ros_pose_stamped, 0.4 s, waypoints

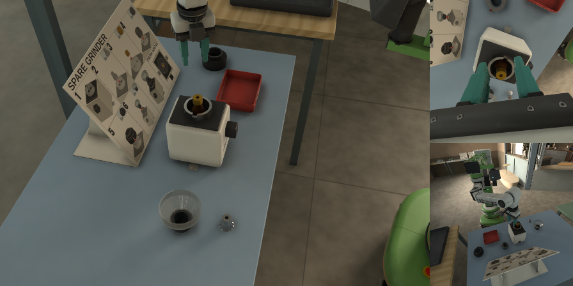R 881 323 280, 0 0 -100, -71 -70 0, 40. Camera 424 1096 981, 30 -58 -75, -89 -46 0
pose: {position: {x: 0.8815, y: 0.3228, z: 0.2798}, orientation: {x: -0.922, y: 0.387, z: 0.001, w: 0.000}}
gripper: {position: 0.0395}

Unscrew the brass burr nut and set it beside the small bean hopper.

pose: {position: {x: 0.8491, y: 0.3715, z: 0.2229}, orientation: {x: -0.789, y: 0.614, z: 0.000, w: 0.001}}
